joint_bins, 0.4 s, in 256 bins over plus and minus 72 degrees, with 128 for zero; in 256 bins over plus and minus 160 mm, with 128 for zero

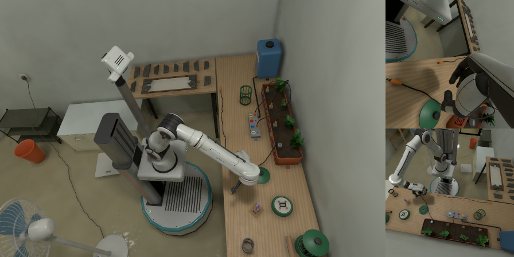R joints 22 23 97 -115 -103 42, 559 -63 151, 34 20 -92, -64 77 -6, 9, tips 25 45 155, 25 89 157, 9 62 105, -14 57 94, -31 55 84. Torso joints 477. Base. Camera 503 -638 1402, -18 55 -81, 98 10 -14

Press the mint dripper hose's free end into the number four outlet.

117 151 109 102 113 151 18 128 128 128 128 128 128 128 128 128 128 128 128 128 128 128 128 128 128 128
